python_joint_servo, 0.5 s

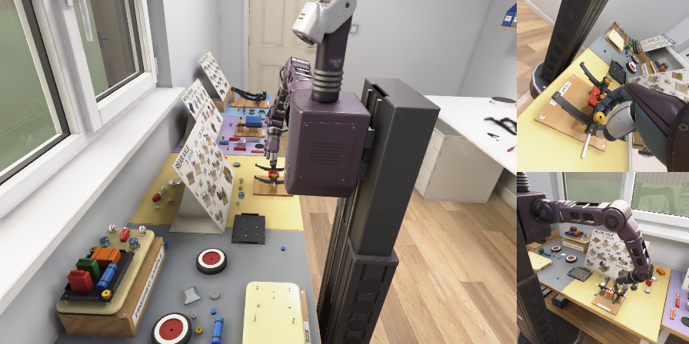R joints -8 101 -69 77 -4 60 18, 144 -506 92, 1 0 -100, 12 99 0, 23, tips 13 21 105, 20 57 105, 5 57 105, -9 34 54, -18 33 47. Torso joints 699. Base. Camera 166 685 734, 3 -86 -50, -100 -6 3
arm.servo_j([-0.131, 1.768, -1.212, 1.343, -0.061, 1.053, 0.309])
arm.gripper.move(0.023)
arm.move_thumb(0.013, 0.021, 0.105)
arm.move_index(0.020, 0.057, 0.105)
arm.move_middle(0.005, 0.057, 0.105)
arm.move_ring(-0.009, 0.034, 0.054)
arm.move_little(-0.018, 0.033, 0.047)
torso.move(0.699)
base.move(0.000, 0.000, 0.000)

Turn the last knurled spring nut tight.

arm.servo_j([-0.177, 1.724, -0.854, 1.465, -0.950, 1.218, 0.180])
arm.gripper.move(0.014)
arm.move_thumb(0.013, 0.026, 0.105)
arm.move_index(0.020, 0.052, 0.105)
arm.move_middle(0.005, 0.053, 0.106)
arm.move_ring(-0.009, 0.034, 0.055)
arm.move_little(-0.018, 0.032, 0.050)
